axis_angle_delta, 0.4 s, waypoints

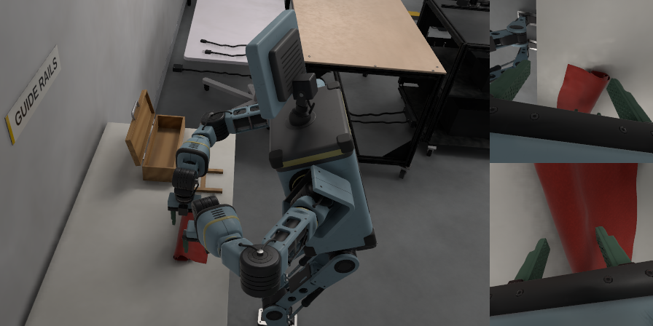R 447 61 44, -1 0 -100, -100 2 1, 66. L 355 263 139, -1 -12 -99, 100 -2 -1, 110. Base. Camera 291 1263 1331, -2 -77 -63, -100 -4 8

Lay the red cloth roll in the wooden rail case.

right position: -0.1 0.0 -3.0; rotation: 0.66 -0.70 -0.29 0.1; gripper: 6.3
left position: 0.0 0.0 0.0
base: 0.0 0.0 0.0
